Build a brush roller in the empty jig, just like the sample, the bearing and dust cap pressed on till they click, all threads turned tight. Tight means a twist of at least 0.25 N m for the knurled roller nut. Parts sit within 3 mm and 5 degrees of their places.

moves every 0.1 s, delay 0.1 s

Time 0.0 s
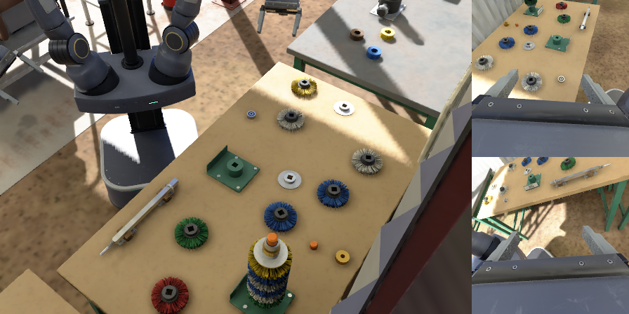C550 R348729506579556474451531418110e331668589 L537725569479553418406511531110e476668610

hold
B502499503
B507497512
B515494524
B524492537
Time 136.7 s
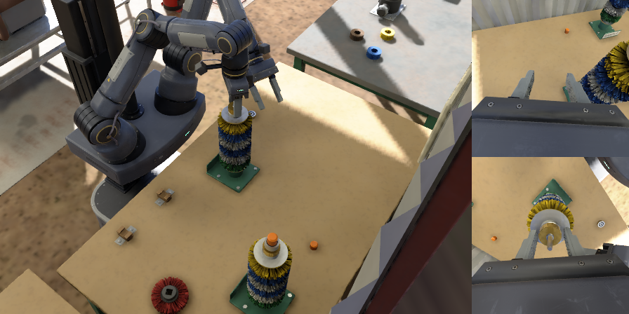C550 R503720475500600500466500594046e444686521 L531738496540562433414500449055e484677606

R499500500500441500500
R498500500500441500500
R498499499500442499500
R499499499500443499500
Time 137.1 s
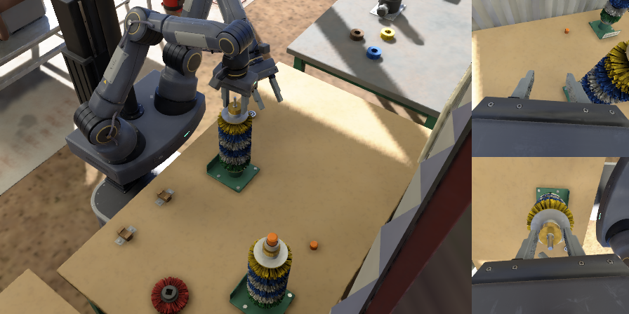C550 R503720475499600500408499539046e440681516 L531738496540562433414500449055e484677606

R499499500500441500500
R499499500500442500500
R498499500500443499500
R498499500500442499500e492494490
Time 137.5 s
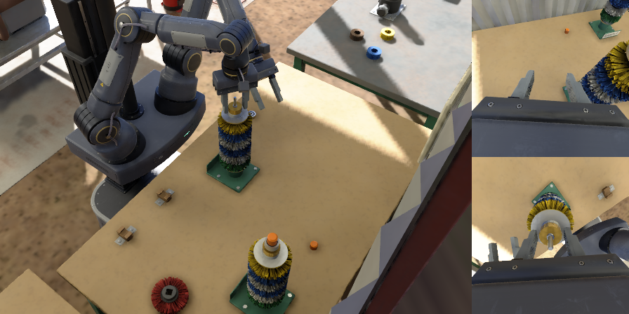C550 R503720475499600500409500459046e435677511 L531738496540562433414500449055e484677606

R499499500500442500500e498499497
R499500500500441500500e500500498
R499500500500441500500e499499499
R498500499500442500500e500500501
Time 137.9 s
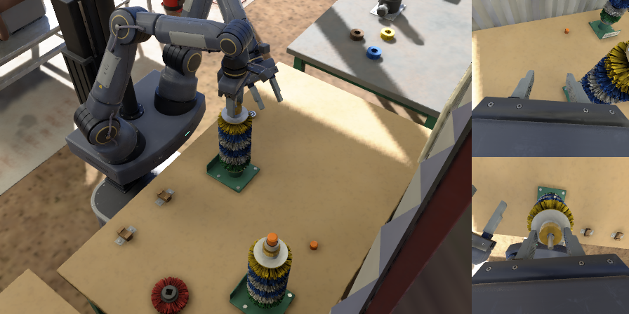C550 R503720475500600500469500405046e433675508 L531738496540562433414500449055e484678606

R499499499500442499500e501501502
R499499500500443500500e500501501
R498499500500442500500e500501500
R498499500500442500500e500500499
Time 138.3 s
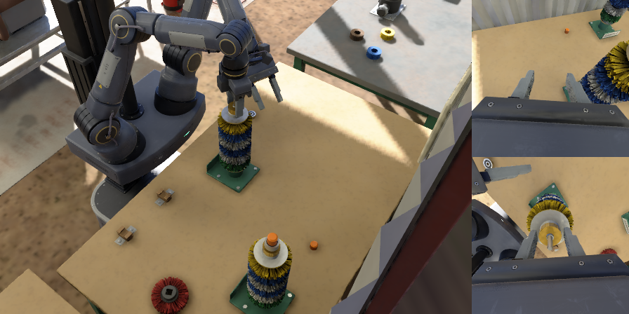C550 R503720475500600500549500413046e433675508 L531738496540562433414500449055e484678606

R498500500500441500500e499500499
R499499500500442500500e500499499
R499499500500442500500e501501501
R499499500500442500500
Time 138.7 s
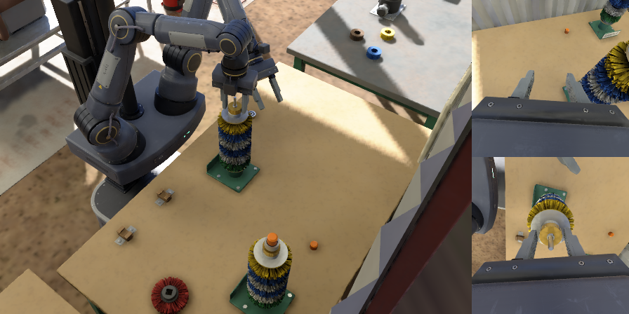C550 R503720475500600500598500478046e433675508 L531738496540562433414500449055e484678607

R499500500500442500500e495496490
R498499499500445500482
R498500500500459500500
R499499500500477500500
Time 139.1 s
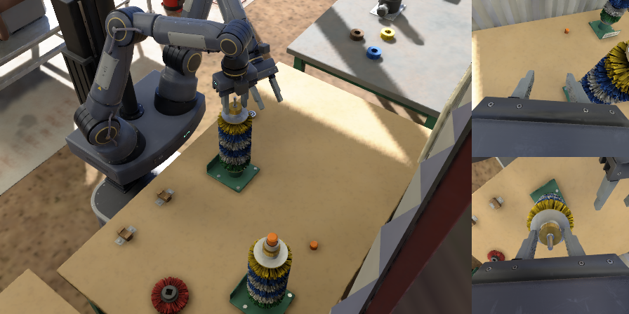C550 R503720475500600500583500556046e431673504 L531738496540562433414500449055e484678607

R499499500500490500500
hold
hold
hold
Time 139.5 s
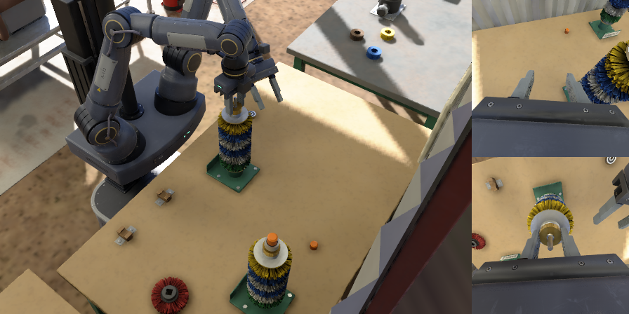C550 R503720475500600500569500573035e430673502 L531738496540562433414500449055e484678607

R499499499500500500490
hold
hold
hold
R498499500500506500500
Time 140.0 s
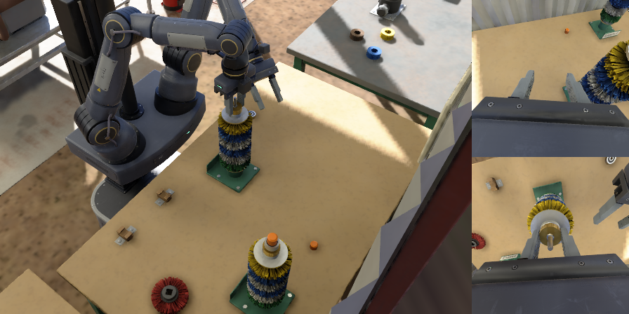C550 R503720475500600500569500573035e430673502 L531738496540562433414500449055e484678607

R498499500500514500500
R498499500500530500500
R499499500500544500500
R499499500500552500500e509508517
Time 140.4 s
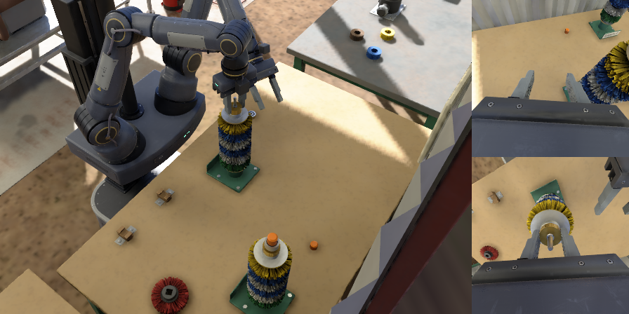C550 R503720475500600500587500549035e431673504 L531738496540562433414500449055e484678607

R499499500500553500500
R499499500500553500500
R498499500500553500500
R498499500500553500500
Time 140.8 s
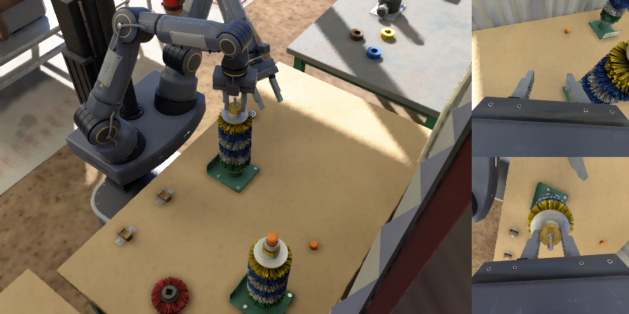C550 R503720475500600500597500475035e435676510 L531738496540562433414500449055e484678607

R498499500500553500500e511511514
R498499500500553500500
R498499500500554500500
R498499500500554500500
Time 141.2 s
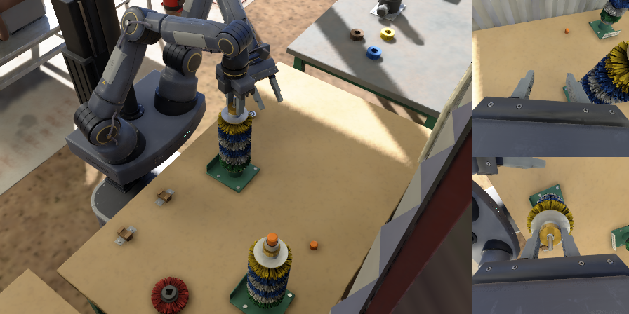C550 R503720475500600500553500415035e439681516 L531738496540562433414500449055e484678606

R499499500500554500500
R499499500500554500500e514514509
R498499500500554500500
R498499500500553500500e507507504
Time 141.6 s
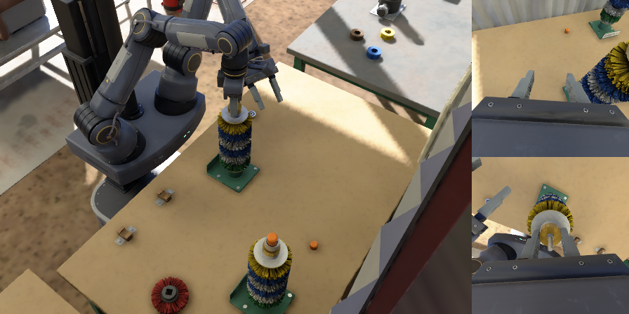C550 R503720475500600500479500402035e443685520 L531738496540562433414500449055e484678607

R498499500500553500500e503502500
R498499500500554500500e501500499
R498499500501553500500e500499498
R498499500501549500500e501499498
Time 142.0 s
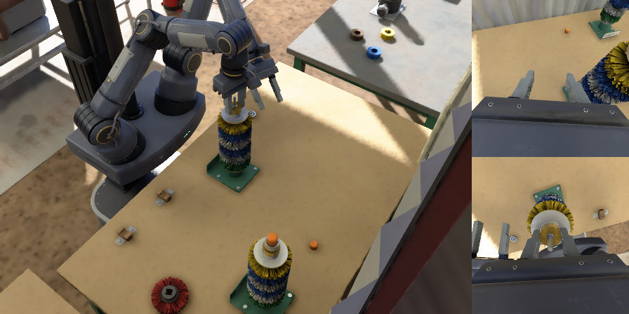C550 R503720475500600500417500444035e445687521 L531738496540562433414500449055e484678607

R499499500501544500500
R499499500501538500500e501500499
R499499500500530500500
R498499500500518500500e498498498
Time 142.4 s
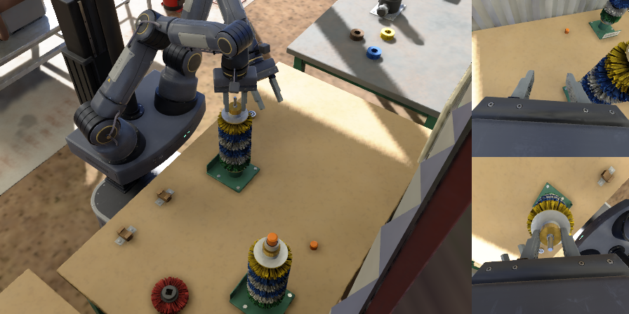C550 R503721474500600500400500498035e445688521 L531738496540562433414500449055e484678607

hold
hold
hold
R498499500500496500500
R498499500500491500517
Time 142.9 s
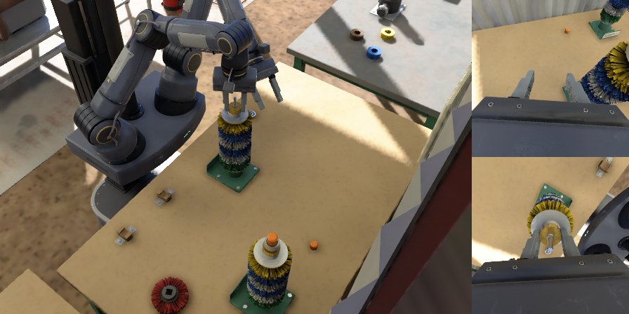C550 R503721474500600500400500508035e445687521 L531738496540562433414500449055e484678607

R498499500500492500500
R499499500
R499499500
hold
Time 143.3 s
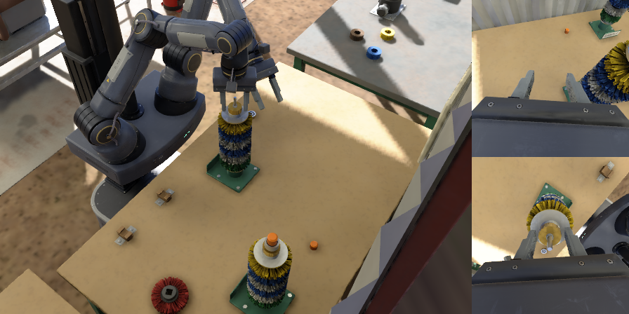C550 R503720475500600500400500499052e444687521 L531738496540562433414500449055e484678607

hold
hold
R499496500500492500500 L497506507500502500494
R499491500500482500500 L494513515500503500500
R498486500500471500500 L491523525500504500500
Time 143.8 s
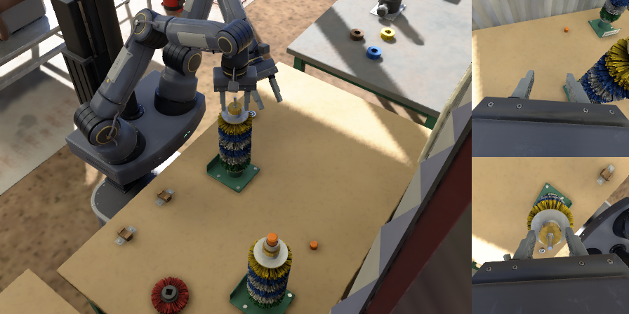C550 R503720475500600500400500492052e444686520 L530740498539562432413500450055e485679608

R498482500500462500500 L489529532500505500500e503524535
R498479500500456500500 L487534537500506500500
R499479499500454500500 L487537539501507500500
R499481499500457500500 L486538541501507500500
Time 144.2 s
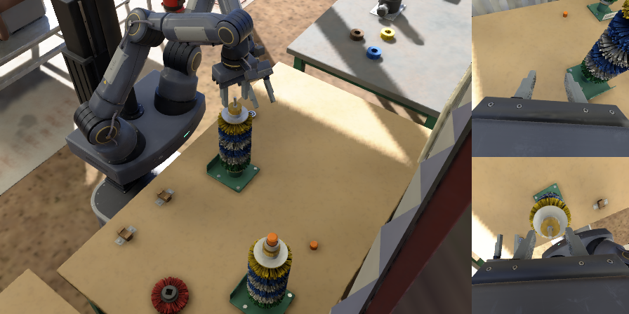C550 R503712475500600500420500440052e441682515 L526752512533562429410500457049e486689622

R500486498500465499500 L487537540501507500500
R505495491499476497500 L486537540500507500500
R511505482497486494500 L486537539500507500500
R519516473495494490500 L487535537501506500500
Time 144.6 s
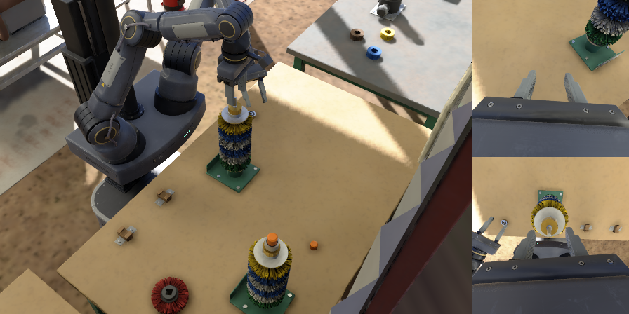C550 R505708472502600499453500411052e440679509 L521768529526562426406500466049e483713643

R523525467494499488500 L488531533501506500500
R527533463493500486500 L491525527501505500500
R527536462493501485500e507507506 L493517518500504500500
R527538463493501484500 L496508509501502500500
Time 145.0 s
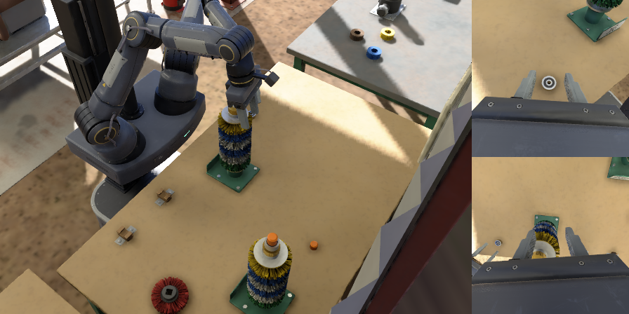C550 R515719459519598491457500410052e441680508 L517780541521562425404500474049e469739654

R526538464492501485500
R526539464492501485500
R525539465492501485500
R525539465493501484500
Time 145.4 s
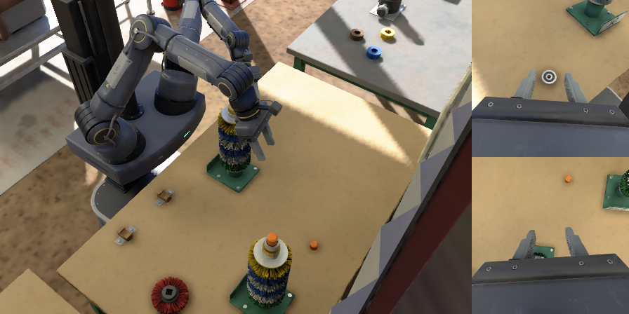C550 R526735444538590481456500410052e445683509 L517781543520563425403500475049e466742655

R524539465493501484500
R524539465493501484500
R524540466492501484500
R524539467492500485500
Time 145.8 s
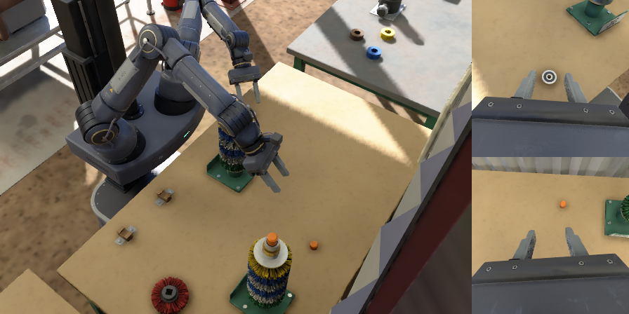C550 R536751430557578472456500410052e451686503 L517781543520563425403500475049e466742655

R522538468493501486500
R515529475495501489500
R509518484497501492500
R507511489498500493500e493499460
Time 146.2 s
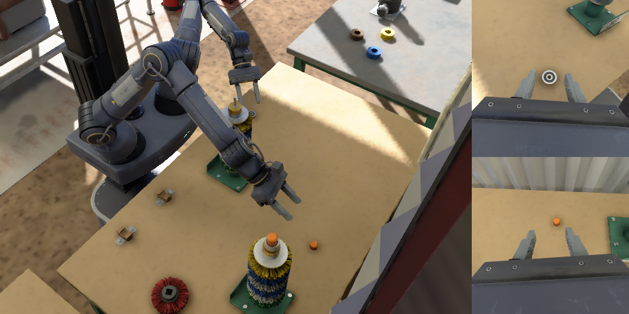C550 R545765419568564465455499411052e455688486 L517781543520563425403500475049e466742655

R506513489498500495500e498504466
R506514489498500496500e511512492
R507514489497500495500e524521515
R508511490497500494500e527525523
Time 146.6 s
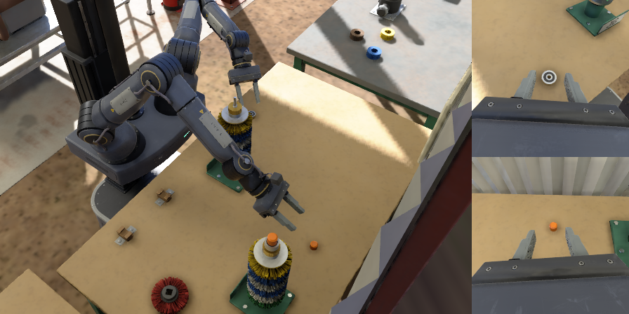C550 R547771414572558463455500411052e455689475 L517781543520563425403500475049e466742655

R505505492e518518515
R501501496499500498500e507507506
Re502502502
R499499501
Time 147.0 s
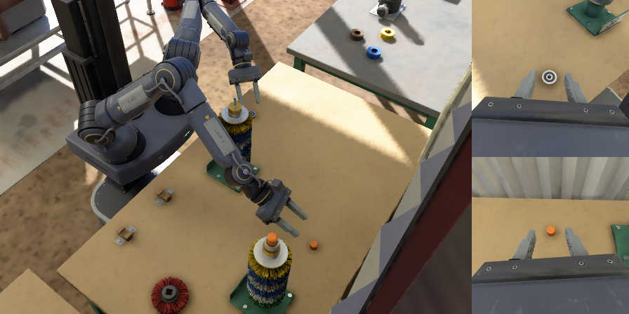C550 R549774412575554462455500411052e462696481 L517781543520563425403500475049e466742655

hold
L499500500
L500505497
L501510493
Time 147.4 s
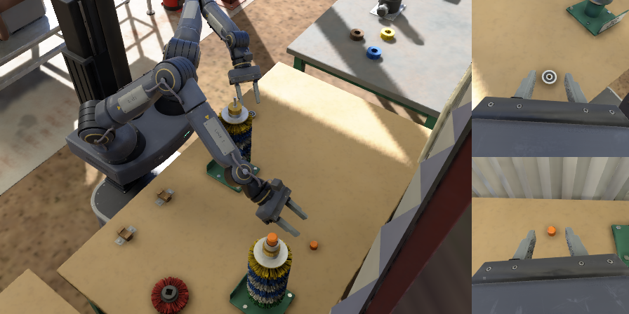C550 R550774412575554462455500411052e462696481 L517782543520563425403500475049e466742655

L502514490
L502516490
L501515492
L500512495
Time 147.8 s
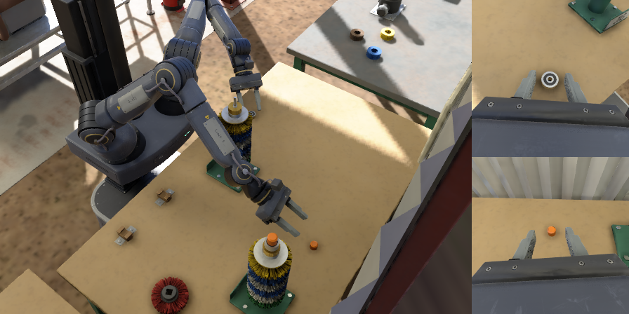C550 R550774412575554462455500411052e462696481 L518788539519563425403500475049e472742653

L499506498
hold
L499500500
L499500500500500500470
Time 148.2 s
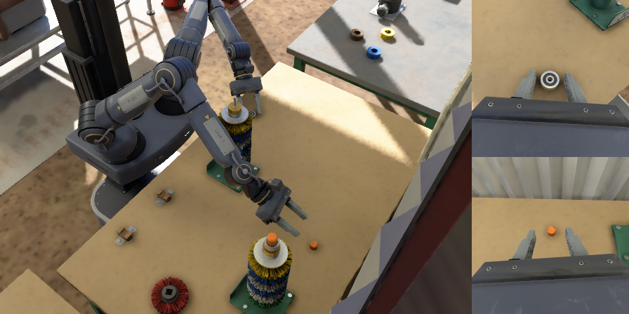C550 R550774412575554462455500411052e462696481 L518791538520563425403500475049e475742653

hold
hold
hold
hold
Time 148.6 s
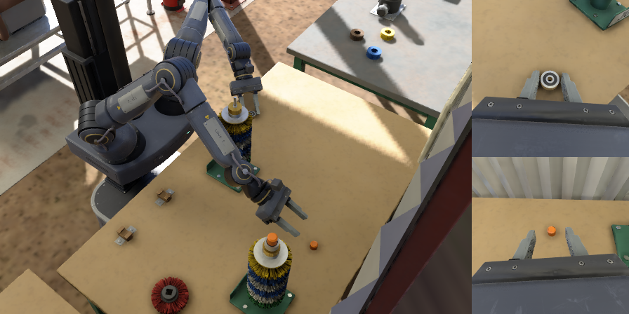C550 R550774412575554462455500411052e462696481 L518791538519563425403500475032e475742653

hold
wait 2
L501490500
L504481499
L513478496
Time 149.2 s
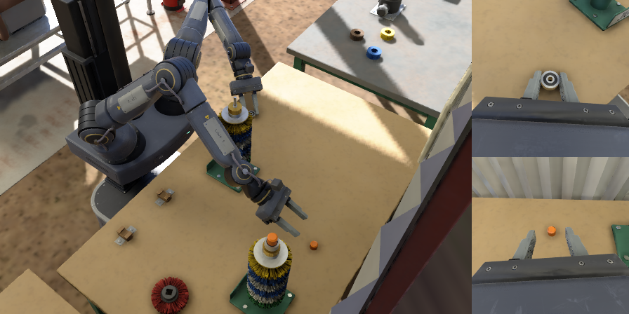C550 R550774412575554462455500411052e462696481 L518790538520563425403500475031e475742653

L523480493
L537487490500499500500
L546493487
L550494484500499499500
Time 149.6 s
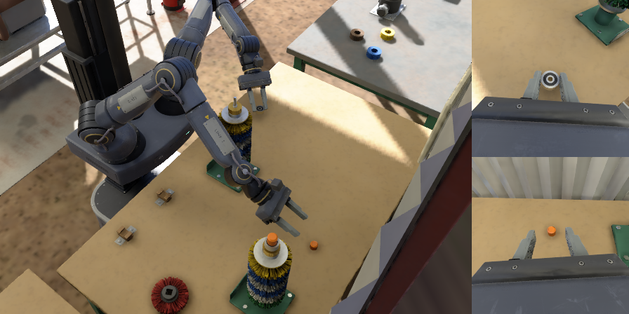C550 R550774412575554462455500411052e462696481 L528782536520563425403500474031e483738650

L549490482500498499500
L547486479
L545482475500498500500
L540476471500498499500
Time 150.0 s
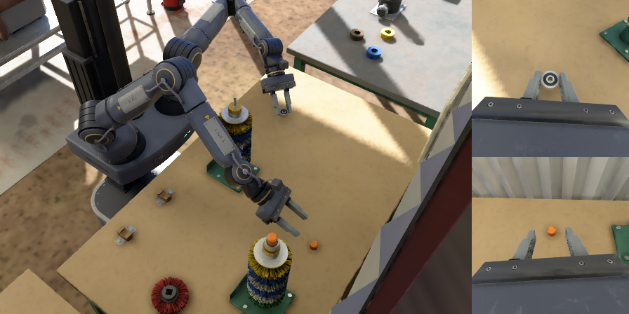C550 R550774412575554462455500411052e462696481 L549779528521563425404500473031e501738642

L533471468500497499500
L525466467500497499500
L518462465499497500500
L510458464499497500500
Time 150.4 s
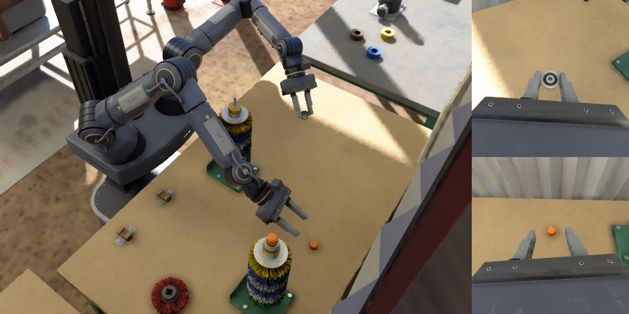C550 R550774412575554462455500411052e462696481 L563768515523563426405500470031e515732629

L503456464500497500500
L496456465500497499500
L491457466
L486456467500498500500
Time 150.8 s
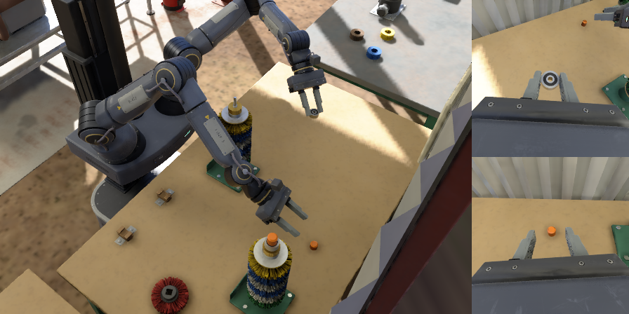C550 R550774412575554462455500411052e462696481 L566751500526563427406500466031e521719616

L481457469500498500500
L475458472499497499500
L471460474e494474478
L466462477500498500500
